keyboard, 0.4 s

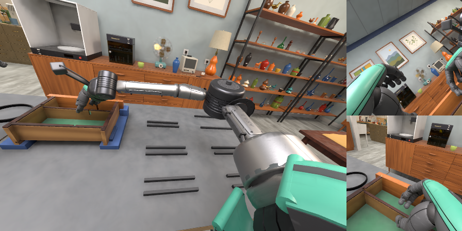R -317 274 406, -54 84 -5, -35 -17 92, 21, tips 15 29 124, 24 65 125, 6 65 125, -10 40 65, -21 39 60. L -453 161 314, 19 53 82, -27 84 -48, 69, tips 15 -5 124, 21 -89 125, 4 -89 125, -12 -89 121, -27 -90 109. Base. Head -42 21. Camera 365, 9 52 85, 98 -17 0

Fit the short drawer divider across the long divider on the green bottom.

R> r30 w1 x1 ring 0 0 1
